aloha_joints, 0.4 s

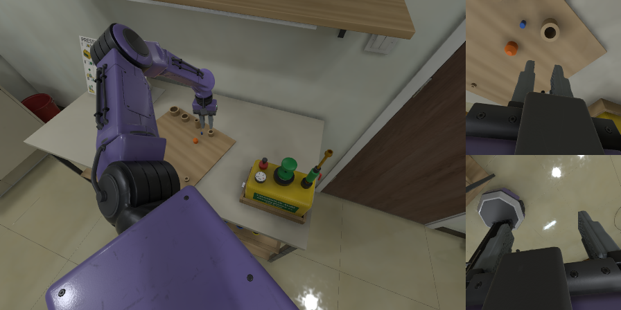R joints 153 6 -54 79 48 -96 -26, 416 -568 465, 0 0 -100, 0 -100 0, 94. L joints 134 61 -5 80 -28 -62 40, 408 574 110, -10 -9 -99, 67 -74 0, 26. Torso joints 823. Base. Head 48 56. Camera 98 53 747, 37 42 -83, 74 -67 0
[2.345, 1.060, -0.091, 1.389, -0.484, -1.082, 0.700, 0.27, 2.665, 0.103, -0.937, 1.384, 0.832, -1.671, -0.457, 1.00, 0.823, 0.000, 0.000, 0.000, 0.839, 0.977]

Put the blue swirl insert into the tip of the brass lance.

[1.942, 1.086, 0.137, 1.092, -0.332, -1.080, 0.581, 0.27, 2.664, 0.104, -0.938, 1.383, 0.831, -1.670, -0.458, 1.00, 0.823, 0.000, 0.000, 0.000, 0.839, 0.977]
